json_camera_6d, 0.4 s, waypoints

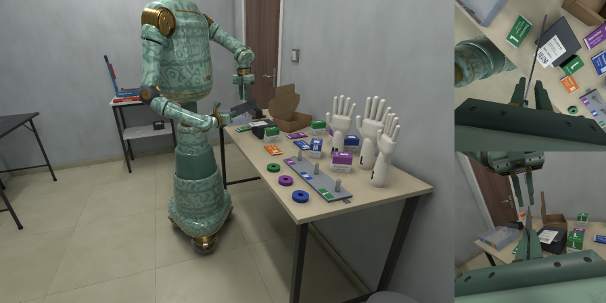R 30 -201 1255, 62 -37 69, 78 17 -61, 3. L 90 -291 1305, 5 90 42, 77 23 -59, 20. Base. Camera 525, -5 -90 -43
{"right": {"position": [0.030, -0.201, 1.255], "rotation": [-0.108, -0.912, -0.395, 0.778, 0.170, -0.605], "gripper": 0.003}, "left": {"position": [0.090, -0.291, 1.305], "rotation": [0.631, -0.356, 0.689, 0.774, 0.234, -0.588], "gripper": 0.020}, "base": [0.000, 0.000, 0.000]}

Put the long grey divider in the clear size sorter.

{"right": {"position": [0.029, -0.201, 1.255], "rotation": [-0.061, -0.903, -0.426, 0.782, 0.222, -0.583], "gripper": 0.000}, "left": {"position": [0.091, -0.254, 1.318], "rotation": [0.625, -0.356, 0.695, 0.778, 0.220, -0.588], "gripper": 0.020}, "base": [0.000, 0.000, 0.000]}
